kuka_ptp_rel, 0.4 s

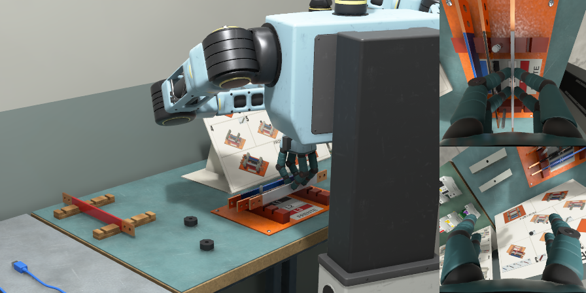R joints 96 39 -82 87 94 -102 -41, 519 -180 1139, 0 0 -100, 0 100 0, 112, tips 19 -66 131, 19 66 131, -19 66 131, -19 -66 131. L joints 60 15 -90 110 -120 92 -62, 311 -26 912, 0 0 -100, -91 -40 0, 0, tips 19 7 129, 19 -7 130, -19 -7 130, -19 7 130. Torso joints 783. Base. Camera -1163 702 1511, 90 -32 -30, -34 -94 0

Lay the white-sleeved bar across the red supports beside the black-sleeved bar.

L: PTP_REL {A1 -0.93, A2 -0.12, A3 -1.29, A4 -1.47, A5 -1.34, A6 -1.67, A7 -0.56}
